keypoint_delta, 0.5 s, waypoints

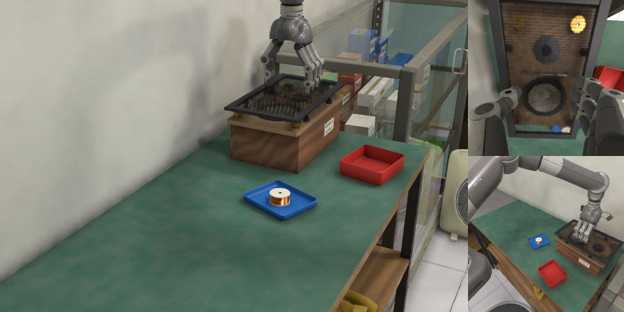R 146 486 1574, 0 100 0, 87 0 -49, 99, tips 0 -61 179, 30 61 181, 0 61 181, -30 61 181. Base. Camera 683, 0 41 91, 100 1 0

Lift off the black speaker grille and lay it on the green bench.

R500500500454500526546500474t500442477i500558479m500557479r500557479 B500500500
